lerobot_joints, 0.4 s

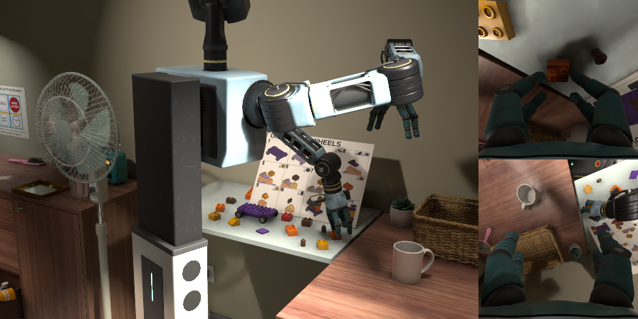R joints 113 52 -99 95 -75 98 132, 491 -257 387, 0 0 -100, 0 100 0, 112, tips 19 -66 131, 19 66 131, -19 66 131, -19 -66 131. L joints 76 -9 -123 57 -96 46 133, 491 -89 34, 20 -14 -97, 54 84 -1, 37, tips 19 26 131, 19 -27 131, -19 -27 131, -19 27 131. Torso joints 764. Base. Camera -842 -1188 721, 61 75 -26, 77 -64 0
{"right_j1.pos": 112.9, "right_j2.pos": 52.4, "right_j3.pos": -99.4, "right_j4.pos": 94.5, "right_j5.pos": -75.5, "right_j6.pos": 97.7, "right_j7.pos": 132.0, "right_grip.pos": 100, "right_thumb_x.pos": 18.6, "right_thumb_y.pos": -65.8, "right_thumb_z.pos": 131.2, "right_index_x.pos": 18.6, "right_index_y.pos": 65.7, "right_index_z.pos": 131.2, "right_middle_x.pos": -18.6, "right_middle_y.pos": 65.7, "right_middle_z.pos": 131.2, "right_ring_x.pos": -18.6, "right_ring_y.pos": -65.7, "right_ring_z.pos": 131.2, "left_j1.pos": 76.0, "left_j2.pos": -8.9, "left_j3.pos": -122.9, "left_j4.pos": 57.1, "left_j5.pos": -96.5, "left_j6.pos": 45.8, "left_j7.pos": 133.1, "left_grip.pos": 34, "left_thumb_x.pos": 18.6, "left_thumb_y.pos": 26.5, "left_thumb_z.pos": 131.0, "left_index_x.pos": 18.6, "left_index_y.pos": -27.1, "left_index_z.pos": 131.3, "left_middle_x.pos": -18.6, "left_middle_y.pos": -27.2, "left_middle_z.pos": 131.3, "left_ring_x.pos": -18.6, "left_ring_y.pos": 27.3, "left_ring_z.pos": 131.3, "t1.pos": 763.9, "forward.pos": 0.0, "left.pos": 0.0, "turn_left.pos": 0.0}

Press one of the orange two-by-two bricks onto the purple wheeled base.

{"right_j1.pos": 112.9, "right_j2.pos": 52.4, "right_j3.pos": -99.4, "right_j4.pos": 94.5, "right_j5.pos": -75.5, "right_j6.pos": 97.7, "right_j7.pos": 132.0, "right_grip.pos": 100, "right_thumb_x.pos": 18.6, "right_thumb_y.pos": -65.8, "right_thumb_z.pos": 131.2, "right_index_x.pos": 18.6, "right_index_y.pos": 65.7, "right_index_z.pos": 131.2, "right_middle_x.pos": -18.6, "right_middle_y.pos": 65.7, "right_middle_z.pos": 131.2, "right_ring_x.pos": -18.6, "right_ring_y.pos": -65.7, "right_ring_z.pos": 131.2, "left_j1.pos": 74.6, "left_j2.pos": -9.5, "left_j3.pos": -123.3, "left_j4.pos": 55.3, "left_j5.pos": -96.8, "left_j6.pos": 44.9, "left_j7.pos": 132.6, "left_grip.pos": 20, "left_thumb_x.pos": 18.6, "left_thumb_y.pos": 18.5, "left_thumb_z.pos": 131.0, "left_index_x.pos": 18.6, "left_index_y.pos": -19.3, "left_index_z.pos": 131.2, "left_middle_x.pos": -18.6, "left_middle_y.pos": -19.4, "left_middle_z.pos": 131.2, "left_ring_x.pos": -18.6, "left_ring_y.pos": 19.5, "left_ring_z.pos": 131.2, "t1.pos": 763.9, "forward.pos": 0.2, "left.pos": 0.0, "turn_left.pos": 0.0}
